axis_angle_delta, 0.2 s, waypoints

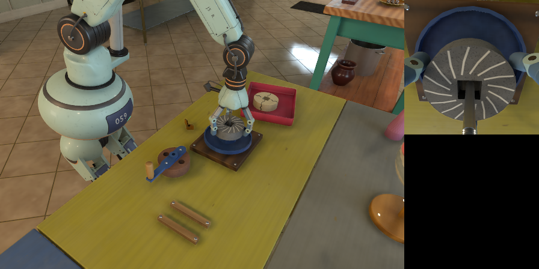R 466 44 79, -1 0 -100, 58 81 -1, 98, tips 0 -60 147, 50 27 147, -48 26 147. Base. Camera 679 -655 638, -31 70 -64, 90 43 3

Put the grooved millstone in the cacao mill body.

position: 0.0 0.0 0.0; gripper: 12.3; thumb: 0.0 -0.9 0.0; index: 1.1 0.8 0.0; middle: -1.2 0.8 0.0
base: 0.0 0.0 0.0
